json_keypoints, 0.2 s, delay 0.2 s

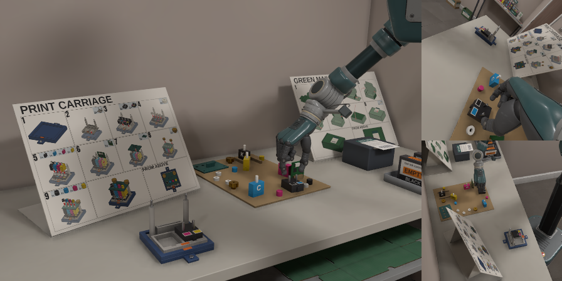R 342 -417 63, 1 0 -100, 62 78 0, 24, tips 15 19 124, 15 74 126, 6 43 74, -10 40 66, -21 39 60. Base. Camera 53 692 445, 42 -87 -26, -90 -44 1
{"arm": {"points": [340.6, -416.1, 183.1, 328.1, -433.9, 63.0, 355.6, -399.2, 63.2], "thumb": [15.0, 19.3, 124.5], "index": [14.9, 73.9, 125.7], "middle": [6.1, 43.3, 73.8], "ring": [-9.7, 40.0, 66.1], "little": [-21.5, 39.1, 59.6]}, "base": [0.0, 0.0, 0.000]}

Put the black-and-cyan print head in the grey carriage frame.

{"arm": {"points": [339.2, -415.3, 169.4, 326.4, -432.9, 49.3, 354.3, -398.2, 49.5], "thumb": [14.9, 19.4, 124.5], "index": [14.7, 73.6, 125.7], "middle": [5.9, 43.7, 73.6], "ring": [-9.7, 40.0, 66.2], "little": [-21.3, 39.1, 58.9]}, "base": [-0.1, -0.1, 0.000]}
